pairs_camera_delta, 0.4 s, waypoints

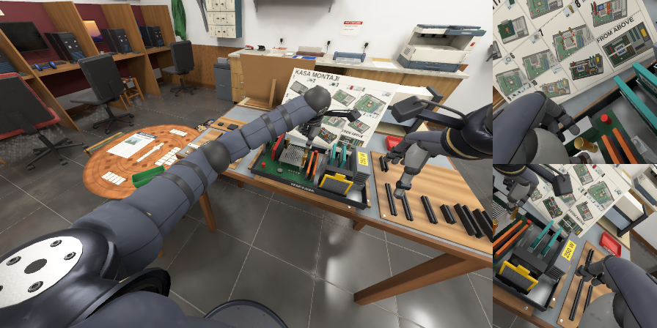R 332 22 367, 0 73 68, 44 -61 66, 96, tips 15 -12 123, 21 106 124, 4 106 125, -13 107 122, -28 104 102. L 240 -81 630, 0 73 68, -42 62 -67, 14, tips 15 -27 124, 15 -67 126, 7 -43 74, -10 -40 66, -22 -39 60. Base. Camera 1262, 0 -73 -68

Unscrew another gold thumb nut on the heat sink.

R: position x=+0 y=+0 z=+0 thumb thumb_x=+0 thumb_y=+0 thumb_z=+0 | L: position x=+0 y=+3 z=+3 rotation rx=+0.1 ry=+0.1 rz=-0.1 grip=+1 thumb thumb_x=+0 thumb_y=+0 thumb_z=+0 index index_x=+0 index_y=+0 index_z=+0 middle middle_x=+0 middle_y=+0 middle_z=+0 ring ring_x=+0 ring_y=+0 ring_z=+0 little little_x=+0 little_y=+0 little_z=+0 | base forward=+0 left=+0 turn_left=+0.0
